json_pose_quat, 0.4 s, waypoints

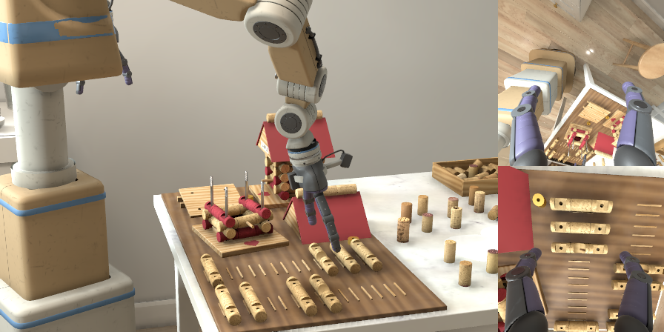R 388 -406 79, 22 -10 -97, -39 -92 1, 126, tips 0 -72 146, 0 71 147. L 299 301 270, 0 0 -100, 98 17 0, 126, tips 0 75 146, 0 -74 147. Base. Camera -611 -1517 658, 57 77 -29, 80 -60 -1
{"right": {"position": [0.388, -0.406, 0.079], "rotation": [0.026, 0.973, -0.199, 0.116], "gripper": 0.126, "thumb": [0.000, -0.072, 0.146], "index": [0.000, 0.071, 0.147]}, "left": {"position": [0.299, 0.301, 0.270], "rotation": [0.001, 0.642, 0.766, 0.000], "gripper": 0.126, "thumb": [0.000, 0.075, 0.146], "index": [0.000, -0.074, 0.147]}, "base": [0.000, 0.000, 0.000]}

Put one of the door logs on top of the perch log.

{"right": {"position": [0.389, -0.403, 0.027], "rotation": [0.025, 0.973, -0.198, 0.119], "index": [0.000, 0.070, 0.147]}}
